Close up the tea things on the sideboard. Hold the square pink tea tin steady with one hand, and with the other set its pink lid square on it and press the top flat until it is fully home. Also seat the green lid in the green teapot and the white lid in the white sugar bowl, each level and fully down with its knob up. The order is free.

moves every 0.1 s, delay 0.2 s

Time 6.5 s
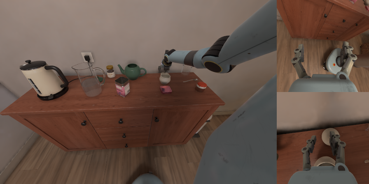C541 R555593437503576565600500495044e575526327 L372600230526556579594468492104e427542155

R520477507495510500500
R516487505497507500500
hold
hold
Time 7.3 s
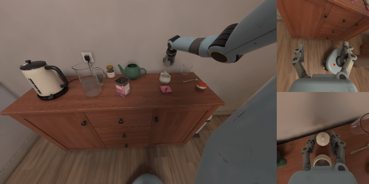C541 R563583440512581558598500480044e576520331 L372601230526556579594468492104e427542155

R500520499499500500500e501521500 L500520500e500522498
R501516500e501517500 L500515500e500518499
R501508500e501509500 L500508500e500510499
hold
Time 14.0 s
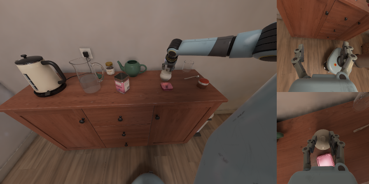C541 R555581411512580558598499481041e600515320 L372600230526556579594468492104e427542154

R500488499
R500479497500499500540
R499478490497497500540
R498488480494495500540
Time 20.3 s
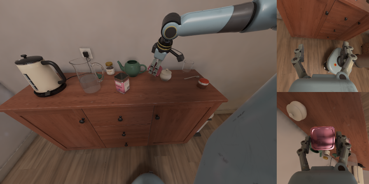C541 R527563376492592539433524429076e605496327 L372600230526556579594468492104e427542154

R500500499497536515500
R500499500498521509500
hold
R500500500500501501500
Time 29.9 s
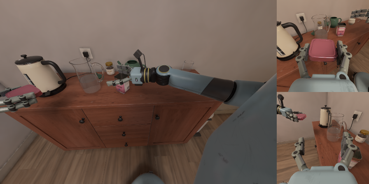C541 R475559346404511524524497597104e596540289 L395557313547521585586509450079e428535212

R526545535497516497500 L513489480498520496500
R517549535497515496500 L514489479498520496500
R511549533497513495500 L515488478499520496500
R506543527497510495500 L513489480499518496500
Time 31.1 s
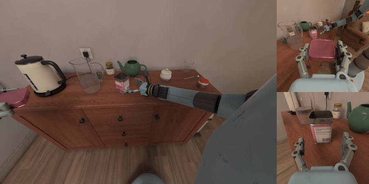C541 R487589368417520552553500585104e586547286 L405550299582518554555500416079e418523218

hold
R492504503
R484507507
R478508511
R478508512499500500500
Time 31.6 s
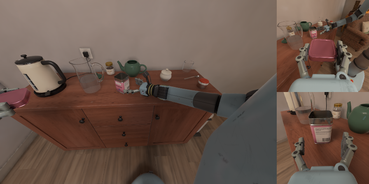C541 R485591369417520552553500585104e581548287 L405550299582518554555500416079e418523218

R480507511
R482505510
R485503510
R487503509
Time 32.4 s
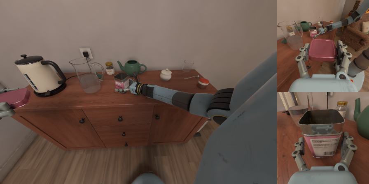C541 R472595377417521552553500585104e567551291 L405550299582518554555500416079e418523218

hold
R501500500500500500460
R501499500500500500460
R500499500500500500460
hold
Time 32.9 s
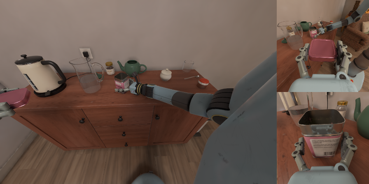C541 R472594377417521552553500585104e567551291 L405550299582518554555500416079e418523218

R500500499500500500460
R500500499500500500460
R501500499500500500460
R500500500500500500490
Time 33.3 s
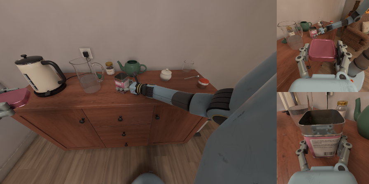C541 R472595377417521552553500585074e567551291 L405550299582518554555500416079e418523218

R500500500500500500490
R500500500500500500490
hold
hold
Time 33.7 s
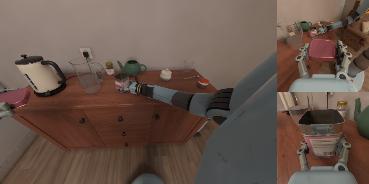C541 R472595377417521552553500585073e567551291 L405550299582518554555500416079e418523218

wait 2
R499488498500499500500
R496478494500497500500
R486474482501491500500
R477479469500486500500
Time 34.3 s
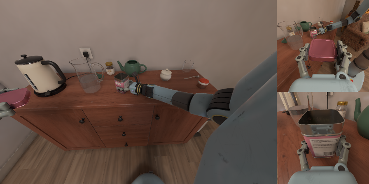C541 R471591376416521551552500586073e569551291 L405550299582518554555500416079e418523218

R471484463500482501500
R471488462500481501500
R473490464500480501500
R475491465500480500500
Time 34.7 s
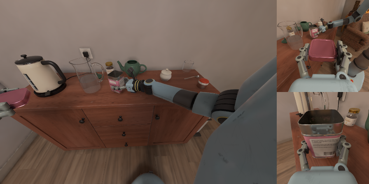C541 R463585364409521535536500593073e568552289 L405550299582518554555500416079e418523218

R476491467500479500500
R477492467500479500500
R477492468500480501500
R477493467499480501500
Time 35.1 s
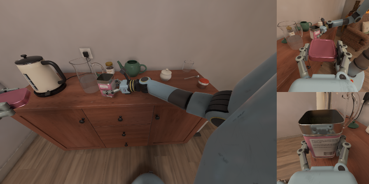C541 R453582351403521509509500600072e562552291 L405550299582518554555500416079e418523218

R477492467499480501500
R477492467500480500500
R476492466500480500500
R475491464500480500500
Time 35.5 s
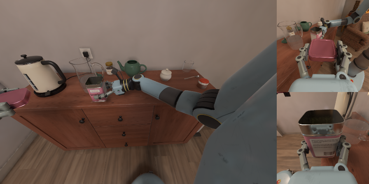C541 R444580338404521483483501599072e553553292 L405550299582518554555500416079e418523218

R474490462500480501500
R474491461500480501500 L502499501
R477492466500483501500 L511499507500500499500
R482493474500488501500 L523499514499500498500
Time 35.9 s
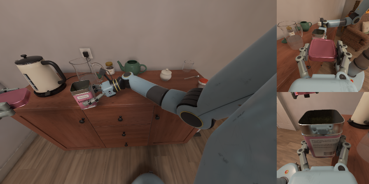C541 R433577322413521456455500589072e539552292 L405550299582518554555500416079e418523218

R490495485500493500500 L535499522498499498500
L542499526498499498500
L541500526
L537501524
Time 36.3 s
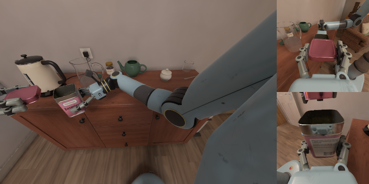C541 R428575315419522446445500583072e532551292 L415550306582517554555497417079e427528221

L530501520
L525502516
L515501509500500500500
hold
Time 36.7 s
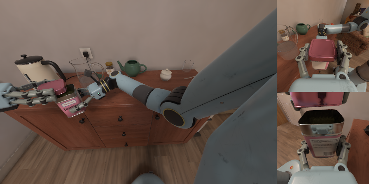C541 R428575315419521446444500583073e532551292 L429550315582517554555496417079e435531226

hold
hold
hold
L499504501
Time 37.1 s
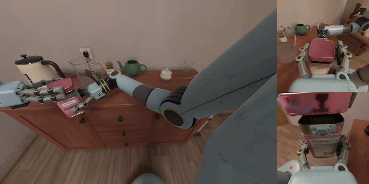C541 R428575315419521446445500583073e532551292 L431551317582517554555496417079e436531226

L497508502499500501500
L497511502
L499512501
L500512500
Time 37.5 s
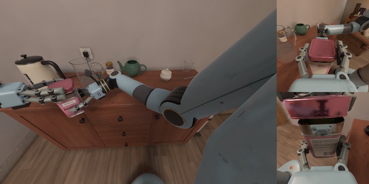C541 R428575315419521446445500583073e532551292 L430553317583517554555496417079e434529227

L500511499
hold
hold
hold
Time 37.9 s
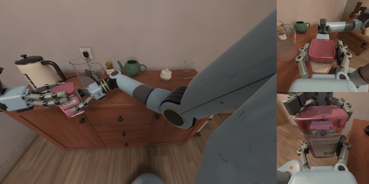C541 R428575315419521446445500583073e532551292 L430557317582518554555496417079e433528228

R501498500500500501500
hold
hold
L500501499500500500513
hold
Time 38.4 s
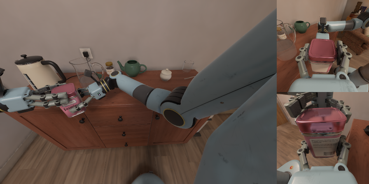C541 R428575315419521446445500583073e532551292 L430557317582518554555496417079e433528227

hold
hold
L501499500
hold
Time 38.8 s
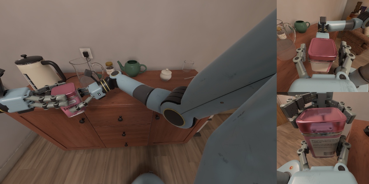C541 R428575315419521446445500583073e532551292 L430558317582518554555496417096e433528227

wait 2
L500489500
L500478500
L500472500
L500475499
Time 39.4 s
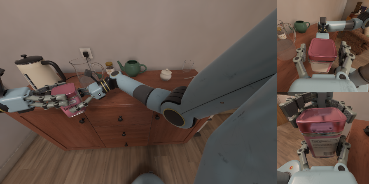C541 R428575315419521446444500583073e532551292 L430555317582518554555496417096e434529227

L500485499
L501494500
L501499500
L501499500500500500460
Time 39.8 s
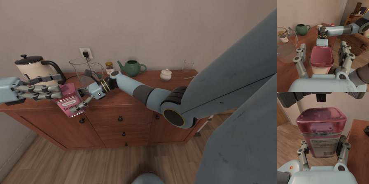C541 R428575315419521446444500583073e532551292 L430548317582518554555496417096e436530227

L500499499500500500460
L500499499500500500460
L500499500500500500460
L500500500500500500460
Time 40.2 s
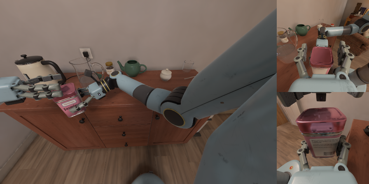C541 R428575315419521446445500583073e532551292 L430547317582518554555496417073e436530227

L501500500500500500460
L501500499500500500460
L501499499500500500470
hold
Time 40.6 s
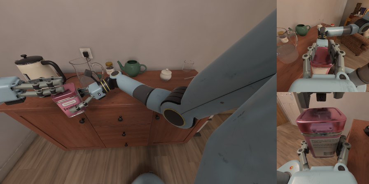C541 R428575315419521446445500583073e532551292 L430547317582518554555496417022e436530227

L500499500
L499500500
L493503501
L489506501
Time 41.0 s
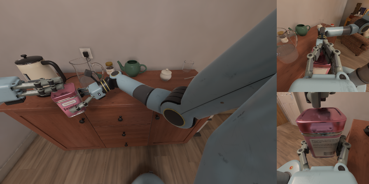C541 R428575315419521446445500583073e532551292 L430547317582518554555496417000e436530227

L490509500
L496510499
L500510499
L500511499
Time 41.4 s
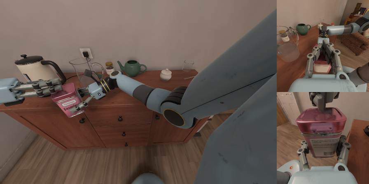C541 R429576315419522446445500583073e532551292 L427550318583518554555496417000e432526228

L500510499
hold
hold
hold
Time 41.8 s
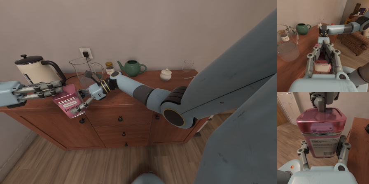C541 R429577315419522446445502583073e532551292 L427552318583517554555496417000e431525228

L501499500
L501492500
L501487500
L501486499
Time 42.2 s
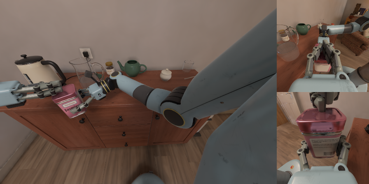C541 R428575315419521446444500583073e532550292 L427549318582518554555496417000e432526228

L500488500
hold
hold
hold
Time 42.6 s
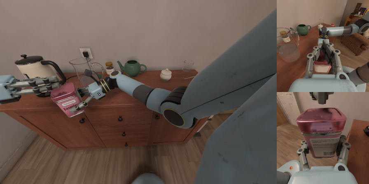C541 R428575315419521446444500583073e532551292 L427546318582518554555496417000e432527227

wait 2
L501506499
L501512499
L501514499
L500510499
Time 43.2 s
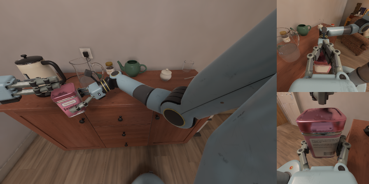C541 R428575315419521446445500583073e532551292 L427549318582518554555496417000e432527227

L500509499
L500511499
L500513499
L501515499
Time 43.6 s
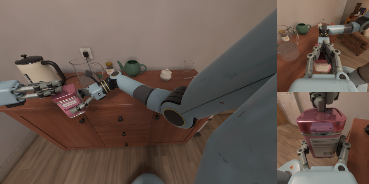C541 R429577315419522446445501583073e532551292 L427551318583517554555496417000e431526228

L501513499
hold
hold
hold
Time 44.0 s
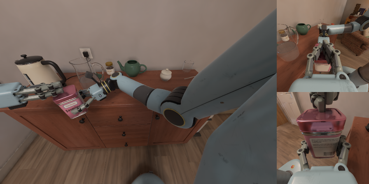C541 R429577315419522446445502583073e532551292 L427553318583516554555496416000e430525228

L502500499
L503491499
L508486499
L513487499500500501540
L511491499500500500540
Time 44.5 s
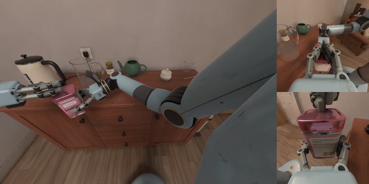C541 R429575315419521446444500583073e532551292 L427550317582518554555496417000e433528227

L505496499500500500540
L501500499500500500540
L500500500500500500540
L500499500500500500540
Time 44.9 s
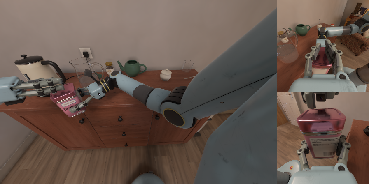C541 R428575315419521446444500583073e532551292 L430547317582518554555496417028e436530227

L500499500500500500540
L500499500500500500536
hold
hold
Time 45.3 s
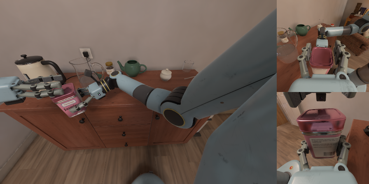C541 R428575315419521446445500583073e532551292 L430547317582518554555496417092e436530227

L501500499
hold
hold
hold
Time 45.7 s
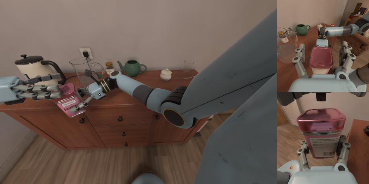C541 R428575315419521446445500583073e532551292 L430547317582518554555496417100e436530227

L500507500503500500500
L499514499505501499500
L498519498505501499500
L498518499504500499500
L500516499
